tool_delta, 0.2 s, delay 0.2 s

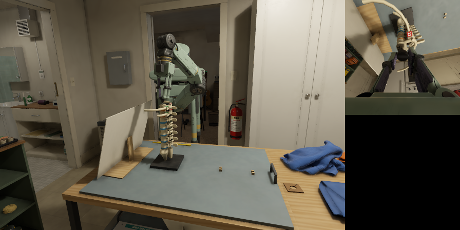R -53 132 931, -11 97 -20, 86 -1 -52, 28. Base. Camera 1355, -1 24 97, 100 4 0

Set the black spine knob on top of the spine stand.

R499500496500500500490 B500500500
